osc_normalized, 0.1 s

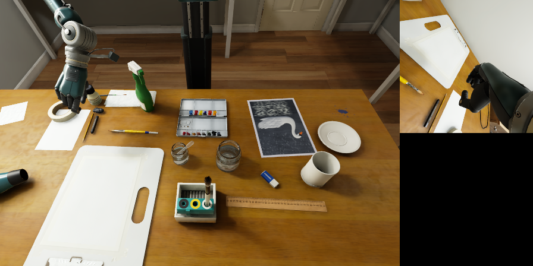R 402 -384 175, 6 -33 -94, 100 2 6, 12, tips 17 28 107, 18 66 108, 7 44 74, -10 40 66, -21 39 59. Base. Camera 893 38 685, -60 -3 -80, -1 100 -3

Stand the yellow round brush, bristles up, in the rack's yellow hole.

[0.000, 0.019, -0.046, 0.036, 0.013, 0.000, 0.76, 0.000, 0.000, 0.000, 0.000, 0.000, 0.000, 0.000, 0.000, 0.000, 0.000, 0.000, 0.000, 0.000, 0.000, 0.000, 0.000, 0.000, 0.000]
